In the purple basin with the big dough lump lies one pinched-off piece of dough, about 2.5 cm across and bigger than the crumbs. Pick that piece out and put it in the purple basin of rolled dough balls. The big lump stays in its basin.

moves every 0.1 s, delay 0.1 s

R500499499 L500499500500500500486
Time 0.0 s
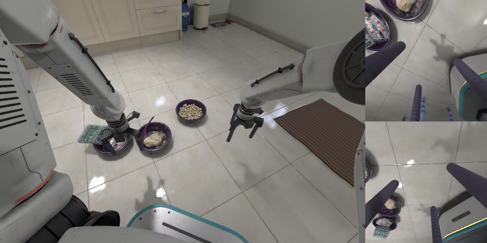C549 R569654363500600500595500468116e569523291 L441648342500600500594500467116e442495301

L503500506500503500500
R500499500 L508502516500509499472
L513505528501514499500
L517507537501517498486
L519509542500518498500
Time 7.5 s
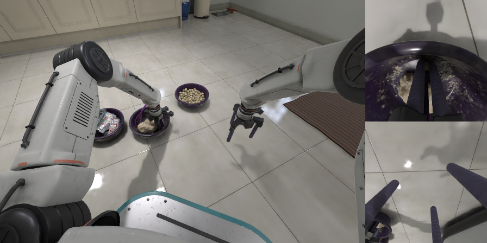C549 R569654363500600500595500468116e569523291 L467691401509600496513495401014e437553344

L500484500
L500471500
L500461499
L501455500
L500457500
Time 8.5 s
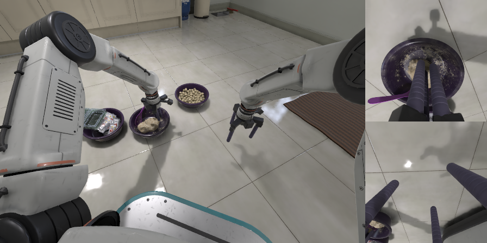C549 R569654363500600500595500468116e569523291 L467669401509600497513495401014e434536338

hold
L508494510504501499500
L517490522508502499500
L525488532510502499500
L531489538512502499500
L534490542513502499500
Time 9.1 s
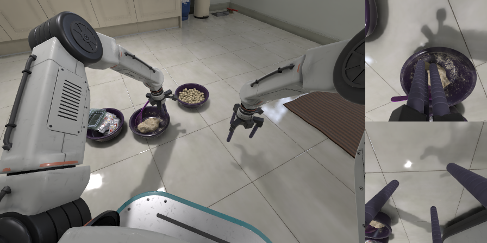C549 R569654363500600500595500468116e569523291 L477665414510599510510509401014e440537339

L535492543514503498500
L535495543514503498500
L535498543513502498500
L534502543513502499500
L534506543514502499500
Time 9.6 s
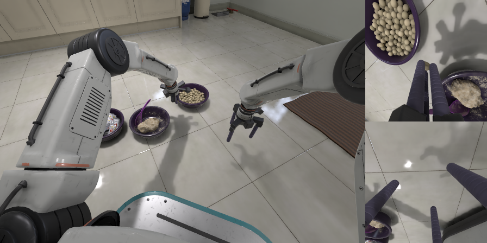C549 R569654363500600500595500468116e569523291 L496664438514594532506531405014e454548343

L533510542515503498500
L530514541514503498500
L525518537514502498500
L521520531514502498500
L514519524514502498500
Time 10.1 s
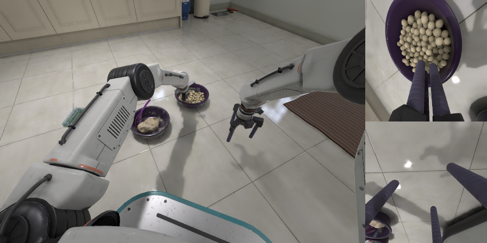C549 R569654363500600500595500468116e569523291 L511673458519583553503553415014e466572345

L509516518514502498500
L506511512513502499500
L504507507511502499500
hold
hold
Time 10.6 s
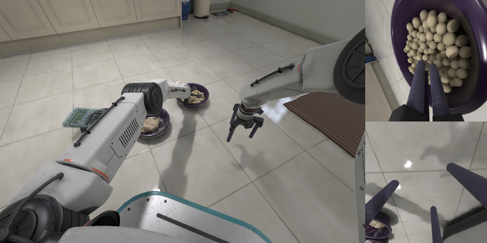C549 R569654363500600500595500468116e569523291 L514679464523571566501568427014e470581344

L500498500501500500500
hold
hold
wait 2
L499498499500500500523
hold
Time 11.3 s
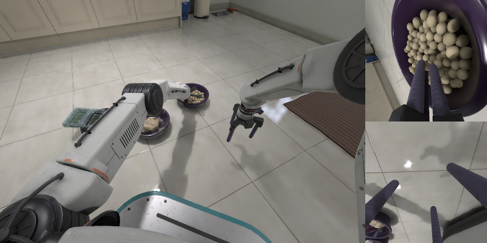C549 R569654363500600500595500468116e569523291 L514679464523571567501568427015e470581344

hold
hold
L500495498
L499488495
L497476491
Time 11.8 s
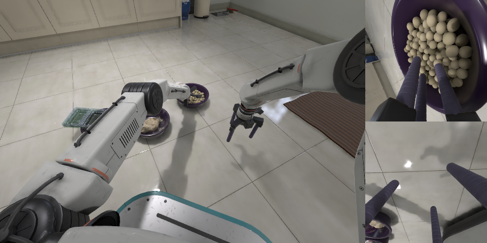C549 R569654363500600500595500468116e569523291 L514677463523571567501568427037e470577344

L494466487
L491460484500500500522
L489460481
L487461479500500500540
L485463476500500500540
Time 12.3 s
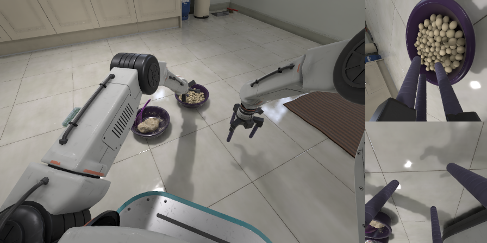C549 R569654363500600500595500468116e569523291 L509659456523570567502569428051e470548340

L485468476499500500540
L487476478499500500536
L490485483
L495493491
hold
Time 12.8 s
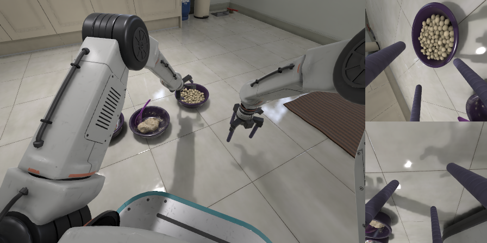C549 R569654363500600500595500468116e569523292 L502646445523570567502569427116e467532334

hold
L501499500
hold
hold
hold
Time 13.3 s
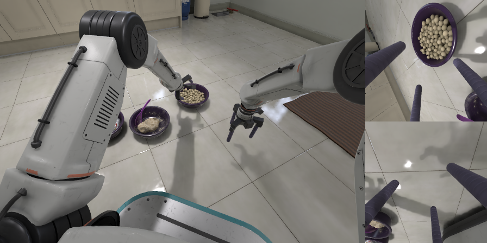C549 R569654363500600500595500468116e569523291 L502646445523571567502569427116e467533334

hold
hold
hold
hold
hold
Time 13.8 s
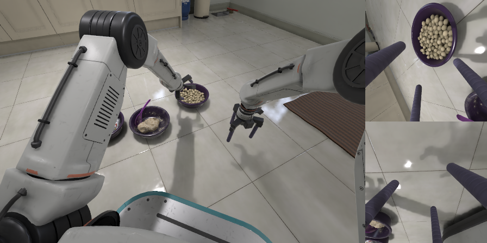C549 R569654363500600500595500468116e569523291 L502646445523571567502569427116e467533334

done
